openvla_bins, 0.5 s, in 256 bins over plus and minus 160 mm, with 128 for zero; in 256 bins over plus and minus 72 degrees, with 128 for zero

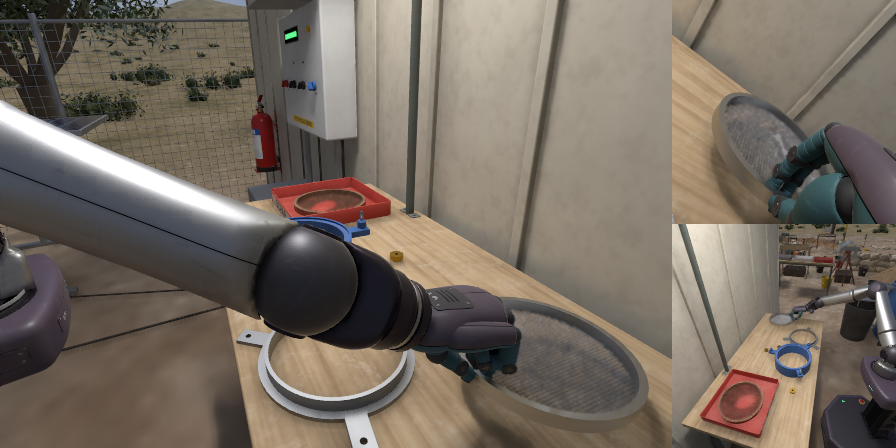R 144 150 397, 36 81 46, 87 -47 15, 1, tips 15 39 123, 24 54 125, 7 55 126, -10 41 57, -22 41 52. Base. Camera 1162, -4 -92 -39

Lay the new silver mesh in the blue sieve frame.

96 81 153 127 98 115 0 128 127 129 128 128 128 128 128 128 127 129 127 128 128 128 128 128 128
